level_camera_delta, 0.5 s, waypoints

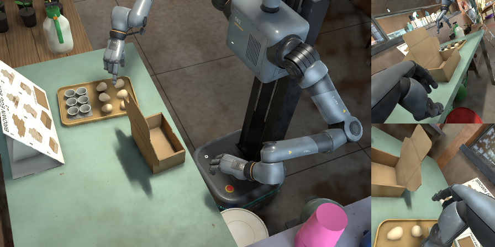R -228 1101 1186, -5 100 -8, -26 -9 -96, 71, tips 17 -13 122, 29 105 124, 6 44 75, -13 40 67. L 186 1188 795, -24 92 30, 89 33 -31, 31, tips 17 -23 124, 26 -71 125, 6 -70 124, -15 -71 121. Base. Camera 2080, 3 76 64, 100 -4 0

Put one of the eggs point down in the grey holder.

R479563483507501538470t500522502i498481502m500500501r500500500 L500500500500500500499t500499499i500500500r500500500 B500500500
